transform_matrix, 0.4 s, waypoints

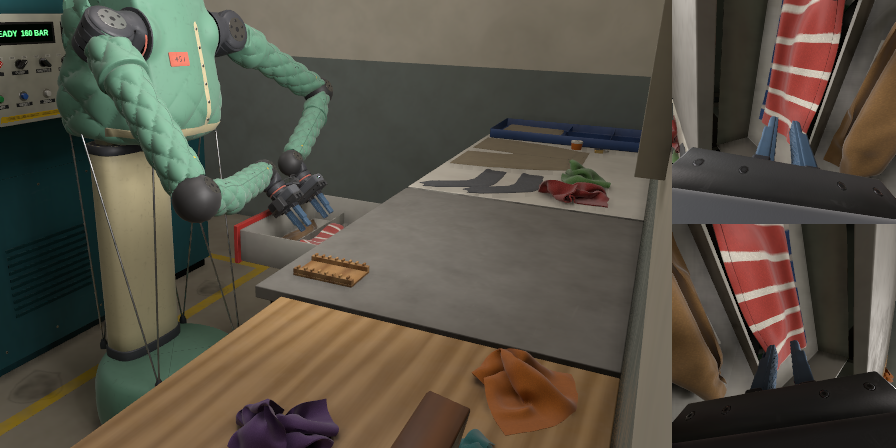R 468 142 745, 71 4 -70, 70 4 71, 19. L 459 293 746, 71 -2 -70, -70 -5 -71, 18. Base. Camera 1506 -1450 1393, -48 82 -32, 86 51 2
right matrix: -0.060 0.702 0.710 0.468 0.998 0.043 0.042 0.142 -0.001 0.711 -0.703 0.745; gripper: 0.019
left matrix: 0.018 -0.705 0.709 0.459 -0.999 -0.047 -0.021 0.293 0.048 -0.708 -0.704 0.746; gripper: 0.018
base: 0.000 0.000 0.000

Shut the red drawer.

right matrix: -0.060 0.831 0.554 0.481 0.998 0.051 0.031 0.135 -0.003 0.554 -0.832 0.796; gripper: 0.023
left matrix: 0.029 -0.830 0.557 0.471 -0.998 -0.056 -0.031 0.299 0.057 -0.555 -0.830 0.798; gripper: 0.021
